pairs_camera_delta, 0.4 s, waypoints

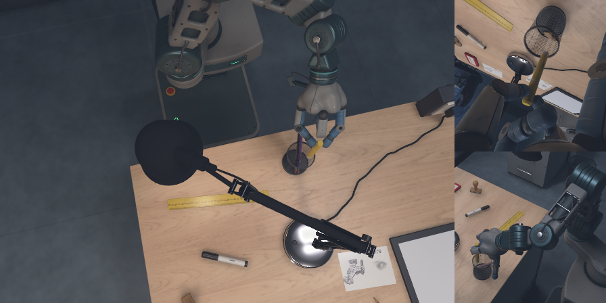R 231 -28 828, 10 83 54, 99 0 -17, 11, tips 0 -14 157, 128 0 134, 0 16 161, 23 0 98. Camera 1011, -1 -26 -97

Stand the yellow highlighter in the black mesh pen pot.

position x=+0 y=+11 z=+42 rotation rx=+0.1 ry=+0.5 rz=-0.3 grip=-11 thumb thumb_x=+0 thumb_y=+7 thumb_z=-3 index index_x=+0 index_y=+0 index_z=+1 middle middle_x=+0 middle_y=-15 middle_z=-7 ring ring_x=+0 ring_y=+0 ring_z=+0
